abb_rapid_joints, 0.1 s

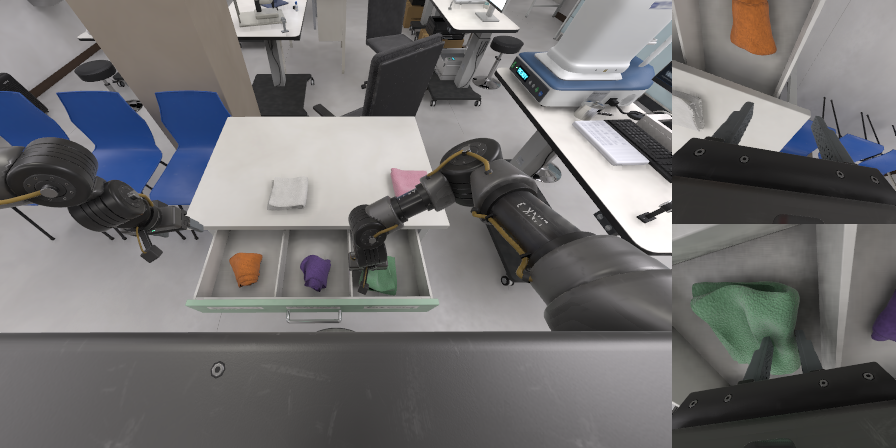R joints 75 5 -124 104 -65 -32 10, 397 -102 722, 17 -9 -98, 0 100 -9, 32. L joints 102 68 -118 132 -68 -25 -20, 425 411 920, 32 5 -95, -17 98 0, 80. Torso joints 753. Base. Camera 119 0 1435, 53 0 -85, 0 -100 0
T_ROB_R: MoveAbsJ [74.9,4.5,-124.4,103.5,-65.4,-31.8,9.9], vmax, fine, tool0;
T_ROB_R: g_MoveTo 31.9;
T_ROB_L: MoveAbsJ [102.4,67.5,-118.4,131.8,-67.7,-25.3,-19.7], vmax, fine, tool0;
T_ROB_L: g_MoveTo 79.9;
Set_torso [753.5];
Set_base [0.0,0.0,0.0];

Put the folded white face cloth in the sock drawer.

T_ROB_R: MoveAbsJ [74.8,4.6,-124.4,103.5,-65.4,-31.7,9.9], vmax, fine, tool0;
T_ROB_R: g_MoveTo 35.9;
